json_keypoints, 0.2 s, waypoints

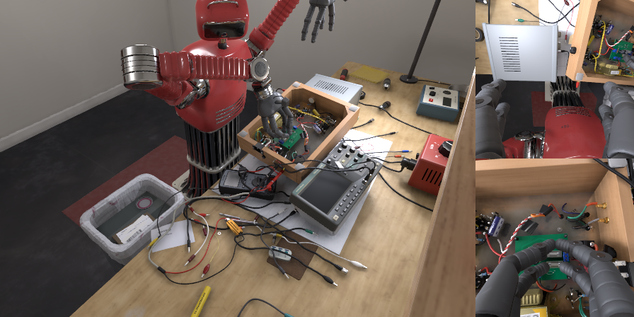R 489 -176 944, 45 15 -88, -18 -95 -25, 0, tips 19 -5 146, 18 8 146, -18 14 146, -18 -16 146. L 439 116 1188, 0 0 -100, 0 -100 0, 126, tips 18 74 147, 18 -74 147, -18 -74 147, -18 74 147. Camera 857 -942 1535, -45 62 -64, 81 58 -1
{"right": {"points": [435.4, -193.0, 1050.0, 490.9, -166.1, 946.6, 487.4, -185.1, 941.6], "thumb": [18.5, -4.8, 146.2], "index": [18.4, 8.1, 145.9], "middle": [-18.4, 14.4, 146.2], "ring": [-18.4, -15.7, 146.0]}, "left": {"points": [439.2, 116.3, 1308.5, 438.9, 43.3, 1188.5, 439.0, 189.4, 1188.5], "thumb": [18.4, 74.0, 146.6], "index": [18.4, -74.0, 146.6], "middle": [-18.4, -74.1, 146.5], "ring": [-18.4, 74.1, 146.5]}}

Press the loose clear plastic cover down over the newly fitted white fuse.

{"right": {"points": [435.2, -192.9, 1050.7, 490.8, -166.5, 947.1, 487.3, -185.6, 942.3], "thumb": [18.5, -2.2, 145.1], "index": [18.4, 3.8, 144.1], "middle": [-18.4, 11.9, 145.0], "ring": [-18.4, -11.9, 144.8]}, "left": {"points": [439.1, 116.3, 1309.3, 438.8, 43.2, 1189.3, 438.9, 189.3, 1189.4]}}
